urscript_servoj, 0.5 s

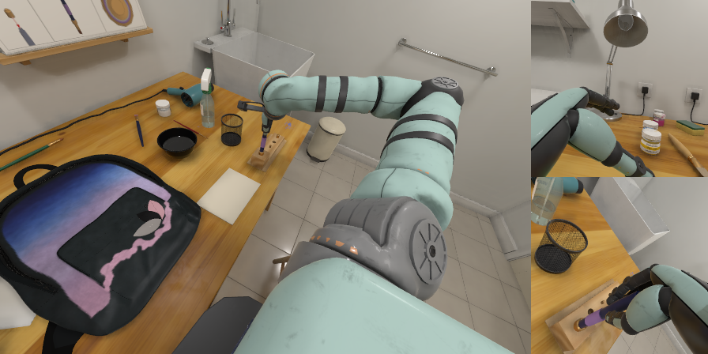R joints -48 99 50 121 87 -94 126, 391 -521 157, 1 0 -100, 44 -90 1, 5, tips 11 31 104, 21 48 105, 4 49 105. L joints -48 52 24 124 46 16 58, 341 450 119, 74 -52 -43, -67 -62 -41, 81, tips 13 10 103, 18 -89 104, 3 -89 105. Torso joints 171. Base. Head -55 43. Camera 149 -67 533, 26 -60 -76, -80 -57 18
servoj([-0.8290, 1.7250, 0.8738, 2.1121, 1.5104, -1.6416, 2.2063]) # right
rq_move(240) # right
set_thumb([0.011, 0.031, 0.104]) # right
set_index([0.021, 0.048, 0.105]) # right
set_middle([0.004, 0.049, 0.105]) # right
servoj([-0.8300, 0.9084, 0.4260, 2.1717, 0.8088, 0.2785, 1.0055]) # left
rq_move(0) # left
set_thumb([0.013, 0.010, 0.103]) # left
set_index([0.018, -0.089, 0.104]) # left
set_middle([0.003, -0.089, 0.105]) # left
set_torso([0.171])
set_base([0.000, 0.000, 0.0000])
set_head([-0.9605, 0.7488])

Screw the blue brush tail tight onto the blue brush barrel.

servoj([-0.7892, 1.6336, 0.9157, 2.1324, 1.4989, -1.5942, 1.9580]) # right
rq_move(207) # right
set_thumb([0.011, 0.024, 0.104]) # right
set_index([0.021, 0.056, 0.105]) # right
set_middle([0.004, 0.057, 0.105]) # right
servoj([-0.8325, 0.9085, 0.4273, 2.1726, 0.8081, 0.2807, 1.0059]) # left
set_base([0.000, 0.000, -0.0001])
set_head([-0.9593, 0.7485])
